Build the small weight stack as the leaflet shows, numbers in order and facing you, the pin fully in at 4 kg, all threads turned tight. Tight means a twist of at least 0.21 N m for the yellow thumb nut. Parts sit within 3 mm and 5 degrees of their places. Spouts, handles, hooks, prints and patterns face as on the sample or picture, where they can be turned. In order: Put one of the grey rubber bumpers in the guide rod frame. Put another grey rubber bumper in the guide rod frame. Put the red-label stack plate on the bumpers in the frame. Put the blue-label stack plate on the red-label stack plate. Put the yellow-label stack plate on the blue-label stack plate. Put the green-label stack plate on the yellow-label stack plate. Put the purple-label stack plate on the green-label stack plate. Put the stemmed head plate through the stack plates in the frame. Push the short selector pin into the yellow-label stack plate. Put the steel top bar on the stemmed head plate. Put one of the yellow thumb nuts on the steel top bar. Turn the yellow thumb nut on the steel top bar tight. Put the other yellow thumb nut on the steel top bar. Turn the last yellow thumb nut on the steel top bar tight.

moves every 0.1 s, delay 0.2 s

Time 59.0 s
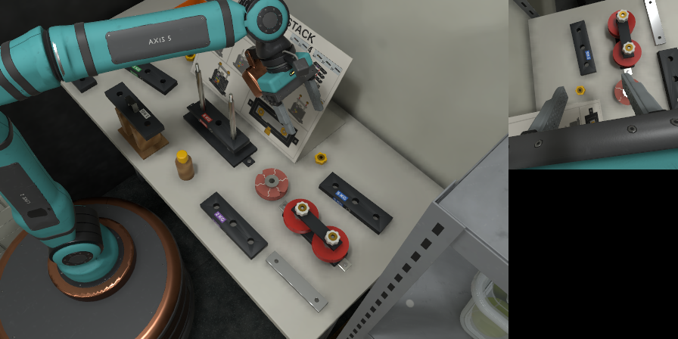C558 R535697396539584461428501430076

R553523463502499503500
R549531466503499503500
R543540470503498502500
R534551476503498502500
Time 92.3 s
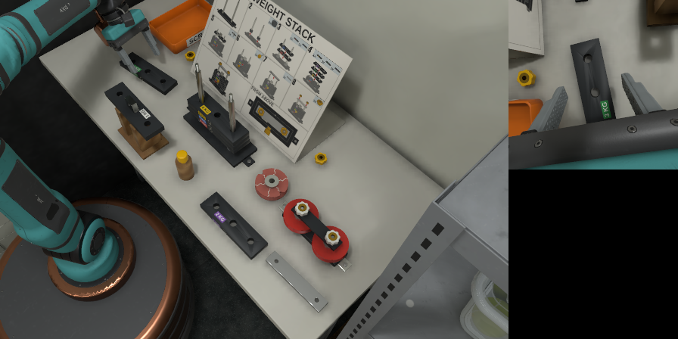C558 R429737480536589471437500422076

hold
hold
R501512500
R501523500
R502530500
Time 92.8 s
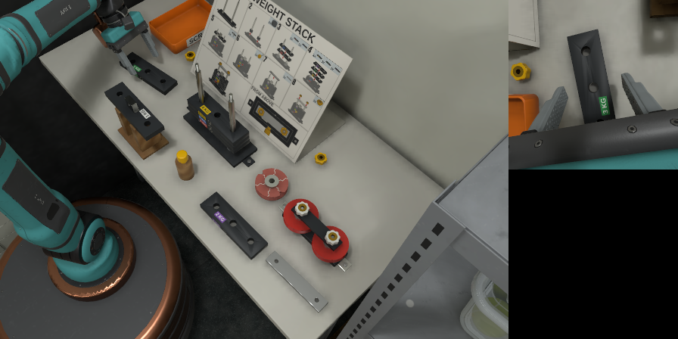C558 R428738480535589472438500422076

R501528500500501500500
R501518500
hold
hold
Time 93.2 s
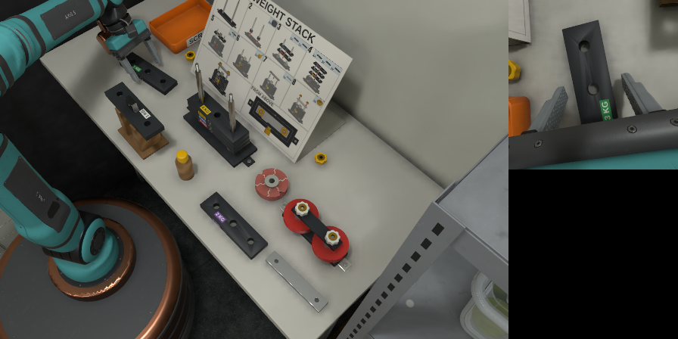C558 R429747481535589472437500422076

R499501499500500500460
hold
hold
R500500499
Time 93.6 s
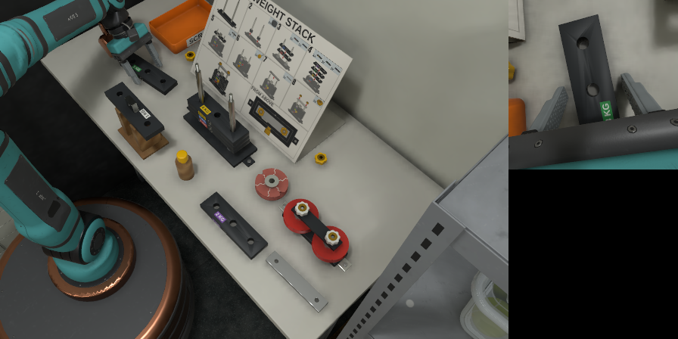C558 R429748481535589471437500422055

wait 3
R500488499
R500474499
R500453499
R499436499501501499500
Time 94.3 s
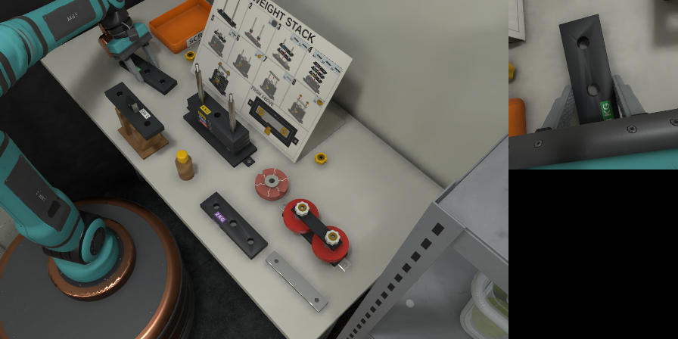C558 R429746481535589471437500422052

R499427500501502499500
R499425500500503499500
R499426500499503500500
R500427499500503500500
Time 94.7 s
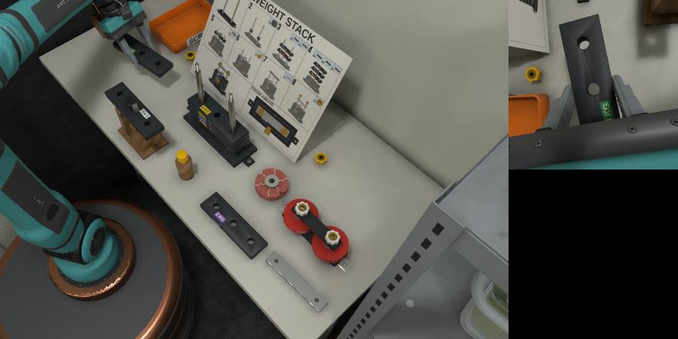C558 R429724481535589471436500423052

R504428494500503500500
R509430488500503499500
R520439478500503499500
R530449468500503499500
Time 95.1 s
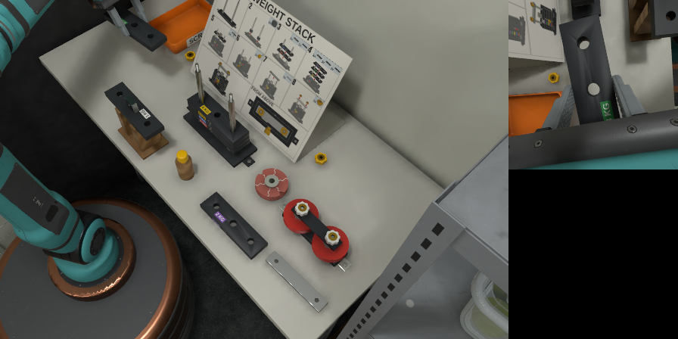C558 R430700479533589470433500426052

R540466458500503500500
R546481453499503500500
R549493450499503500500
R550499449499503499500
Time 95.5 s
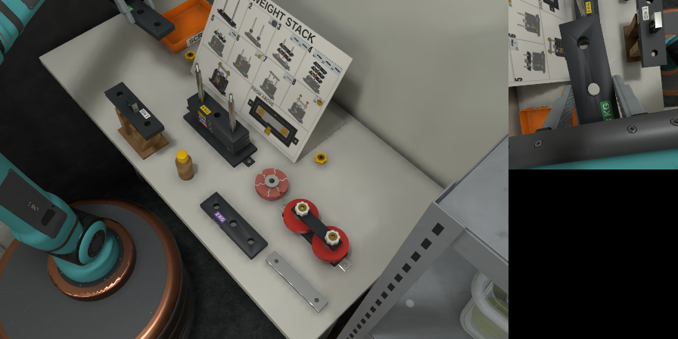C558 R441687467532590469431500428052

R550501449500503499500
R550501449500503499500
R550501449
R549501449499503499500
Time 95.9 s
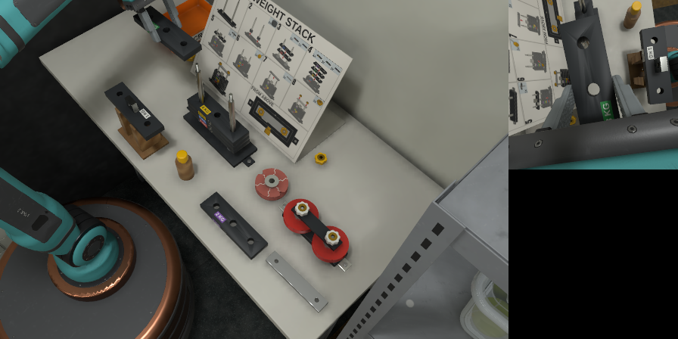C558 R459687451531590468428500430052

R548502450
R545503454499503499500
R534508465
R521512478
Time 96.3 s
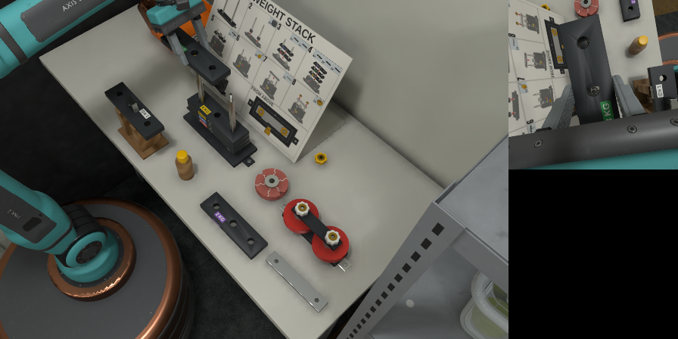C558 R475688434530590467426500432052

R509511490
hold
R500501499
hold
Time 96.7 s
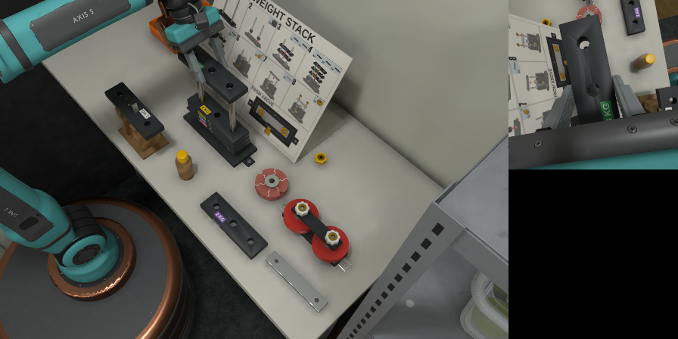C558 R481692428530589466426500433052

hold
R499505500500501499500
R498512501
R497517501
R496516502
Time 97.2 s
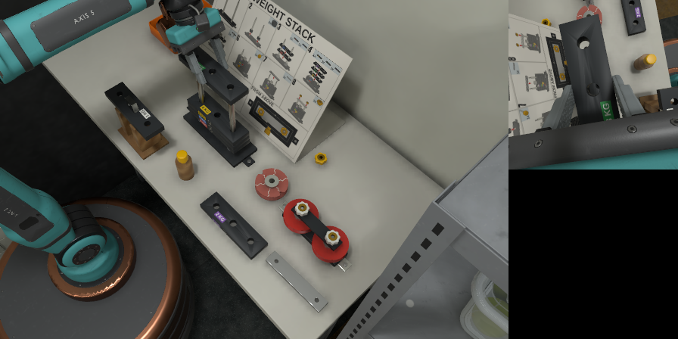C558 R481693428530589466425500434052

R497513502
R498510501
hold
R498501500
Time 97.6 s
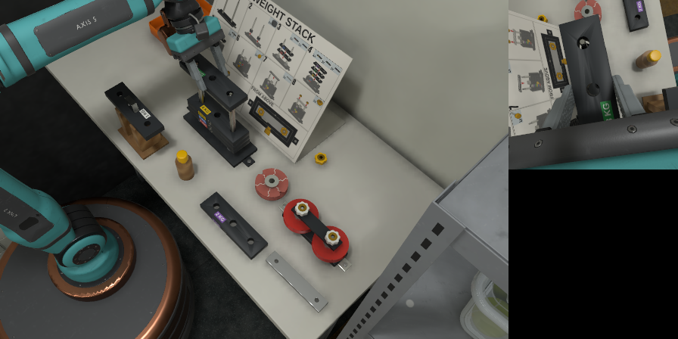C558 R481699429530589466425500434052

hold
hold
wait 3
R499502500500501500510
hold
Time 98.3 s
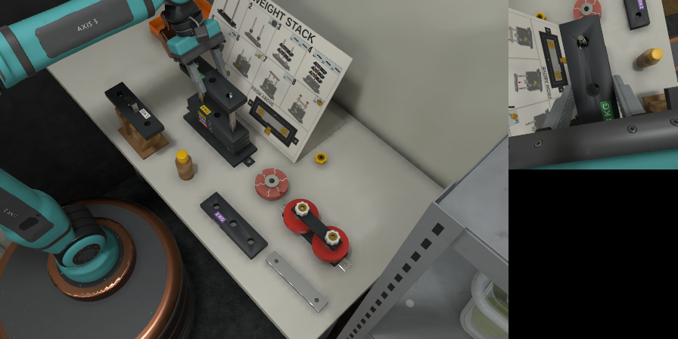C558 R480701429530589466425500434052

hold
hold
R499501499499500499500
R497500502496500496500
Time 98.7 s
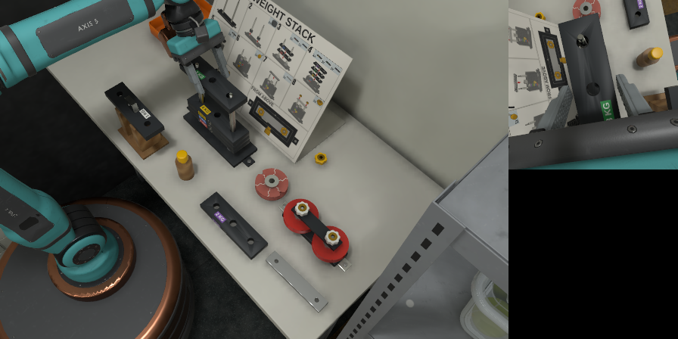C558 R480701429530589466425500434062

R494500506491499492500
R490499510487499488500
R488499511484500486500
R489498511485500487500
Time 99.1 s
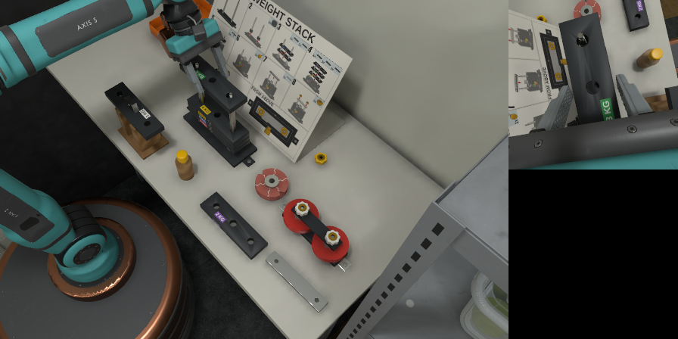C558 R479701430535585461425500434062

R491498509487500489500
R494499506492500493500
hold
hold
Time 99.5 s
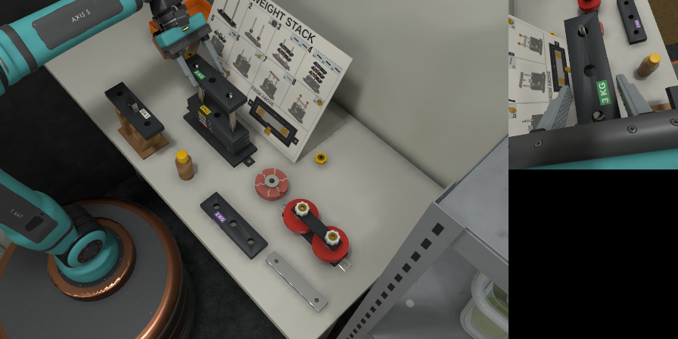C558 R476700434547571448425500434062

hold
R499500498500500500474
hold
R499499498499500500500
